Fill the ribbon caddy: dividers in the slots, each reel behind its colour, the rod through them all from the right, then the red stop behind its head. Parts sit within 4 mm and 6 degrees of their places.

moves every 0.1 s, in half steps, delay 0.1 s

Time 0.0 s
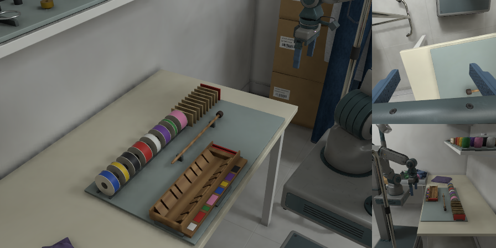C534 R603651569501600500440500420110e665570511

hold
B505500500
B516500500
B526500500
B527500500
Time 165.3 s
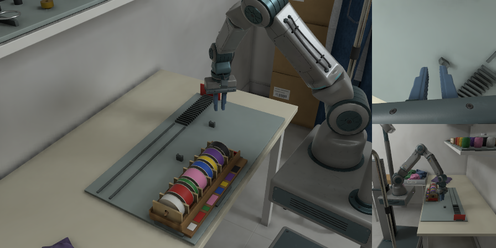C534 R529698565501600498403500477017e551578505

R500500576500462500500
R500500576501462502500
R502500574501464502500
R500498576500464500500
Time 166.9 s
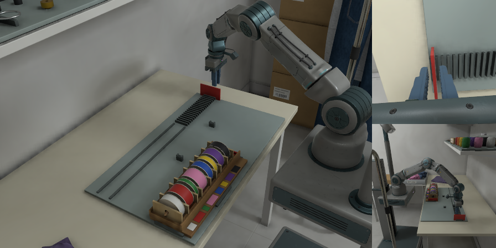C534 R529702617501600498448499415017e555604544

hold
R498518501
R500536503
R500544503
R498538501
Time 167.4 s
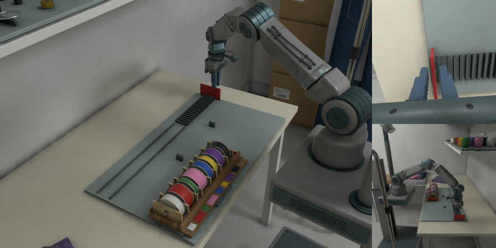C534 R529707618501600498448499415017e554607545

R500522500
R500508500
hold
R500498500500500500483
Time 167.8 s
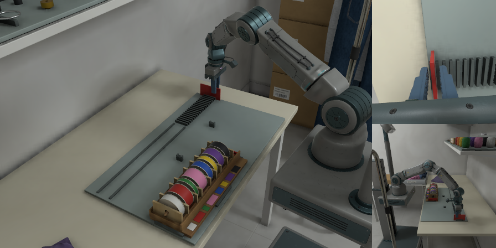C534 R529711618501600498448499415017e554609546

hold
hold
hold
hold
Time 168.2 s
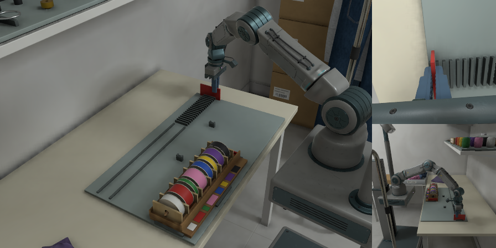C534 R529711618501600498448499415005e554609546

hold
R500480497
R501462489
R504454462
R504460434498500501500
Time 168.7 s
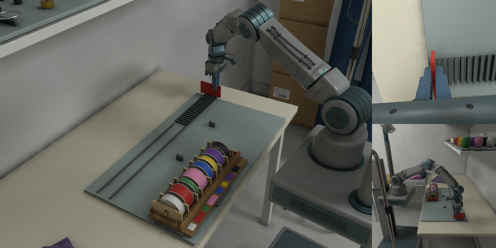C534 R529705614501600498448499415005e554602543

R507470411
R509478400
R510482394
R510482394e504440429
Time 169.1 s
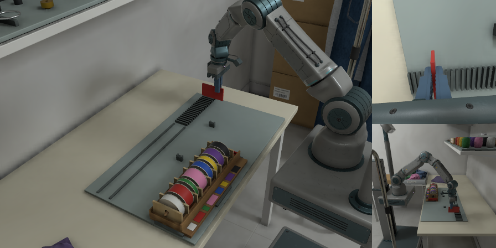C534 R531700597500600498448498415005e555591533

R510484394500500500500
R508484395
R508482395
R508482395
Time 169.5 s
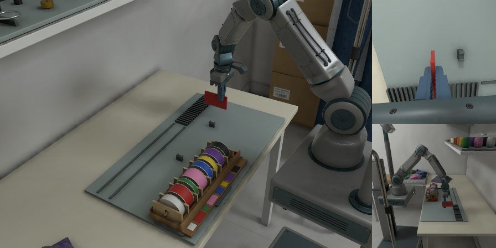C534 R533696574500600499448499415005e557578518

R510482394
R510482394
R508482395
R508484395
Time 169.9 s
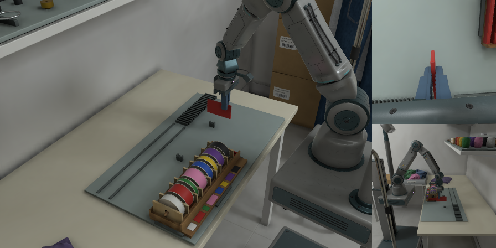C534 R535692552501600499448499415005e563568504

R508484395
R508486395
R508494398
R508504405
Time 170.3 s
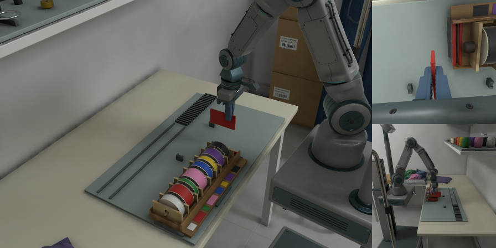C534 R537689527501600499448500415005e574560489

R506510422
R505514444
R502512470
R500508490
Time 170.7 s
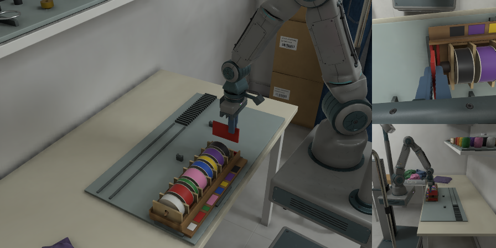C534 R538692515501600499448500415005e575559485

hold
hold
hold
R500514503
R500528503
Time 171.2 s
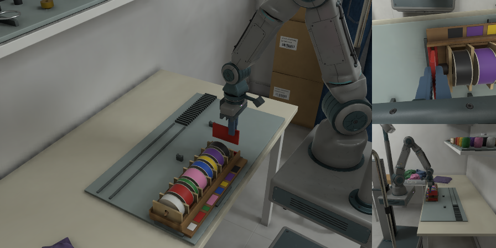C534 R538692515501600499448500415005e574560485

R498540501e462520506
R498544501e459522509
R500538500e465520514
R500530503e475514514
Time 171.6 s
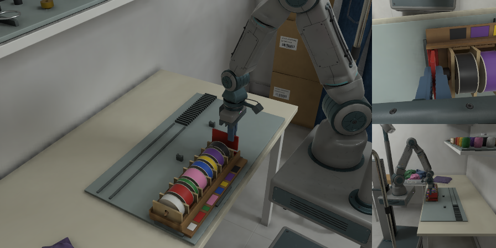C534 R537701515502600499448500415005e566564488

R501524502e480512513
R500522500
R500520500
R500516500
